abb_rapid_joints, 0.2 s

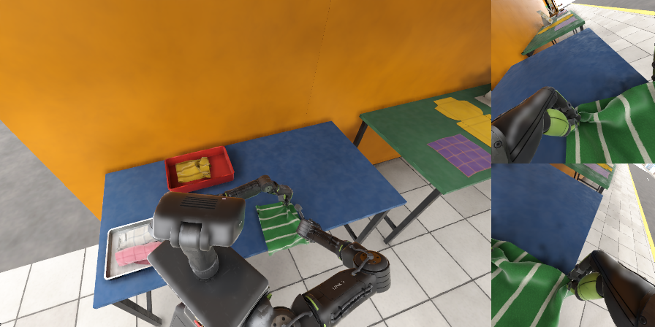R joints 86 24 -123 96 47 -59 131, 508 -88 830, -3 27 -96, 85 -50 -17, 0, tips 16 42 124, 23 51 126, 5 47 125, -13 47 122, -27 49 110. L joints 37 17 -36 75 37 -59 12, 587 83 830, -5 -21 -98, -95 33 -2, 0, tips 13 -41 124, 21 -48 125, 4 -50 127, -13 -47 122, -27 -49 109. Torso joints 471. Base. Camera -55 -211 1909, 50 45 -74, 66 -75 -2
T_ROB_R: MoveAbsJ [86.4,23.6,-122.9,96.0,46.9,-59.0,130.6], vmax, fine, tool0;
T_ROB_R: g_MoveTo 0.0;
T_ROB_R: Set_thumb [15.6,42.4,123.7];
T_ROB_R: Set_index [23.0,50.9,125.9];
T_ROB_R: Set_middle [5.3,47.3,125.1];
T_ROB_R: Set_ring [-12.6,47.0,121.5];
T_ROB_R: Set_little [-27.2,49.2,109.6];
T_ROB_L: MoveAbsJ [36.8,16.6,-35.5,75.0,37.4,-58.7,11.9], vmax, fine, tool0;
T_ROB_L: g_MoveTo 0.0;
T_ROB_L: Set_thumb [12.6,-41.5,124.3];
T_ROB_L: Set_index [21.4,-48.0,124.9];
T_ROB_L: Set_middle [3.6,-50.5,126.7];
T_ROB_L: Set_ring [-12.5,-46.9,121.7];
T_ROB_L: Set_little [-27.4,-49.2,109.1];
Set_torso [470.6];
Set_base [0.0,0.0,0.0];

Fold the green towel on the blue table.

T_ROB_R: MoveAbsJ [85.8,23.4,-122.9,95.4,46.6,-58.7,130.6], vmax, fine, tool0;
T_ROB_R: g_MoveTo 0.2;
T_ROB_R: Set_thumb [18.6,71.3,108.9];
T_ROB_R: Set_index [18.7,31.6,116.7];
T_ROB_R: Set_middle [5.0,39.0,120.5];
T_ROB_R: Set_ring [-12.6,46.9,121.5];
T_ROB_R: Set_little [-27.1,49.6,109.6];
T_ROB_L: MoveAbsJ [36.7,16.4,-35.6,74.2,37.3,-58.0,11.6], vmax, fine, tool0;
T_ROB_L: Set_thumb [18.8,-70.3,110.6];
T_ROB_L: Set_index [19.0,-31.8,117.5];
T_ROB_L: Set_middle [5.3,-39.1,120.6];
T_ROB_L: Set_ring [-12.5,-47.6,121.6];
T_ROB_L: Set_little [-27.5,-49.9,109.1];
